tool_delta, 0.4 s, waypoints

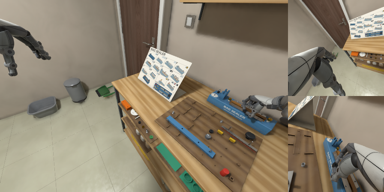R 570 476 427, -6 99 9, 5 -9 99, 5, tips 17 36 122, 19 66 123, 7 48 68, -11 47 60. L -374 158 357, 0 100 0, -6 0 -100, 104, tips 9 10 133, 25 -112 135, 6 -113 135, -11 -113 131. Base. Camera 572, 0 65 76, 100 0 0

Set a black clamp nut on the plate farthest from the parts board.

R463529499496502463495t499509497i501491496m500500500r500500500 L500500500 B500500500
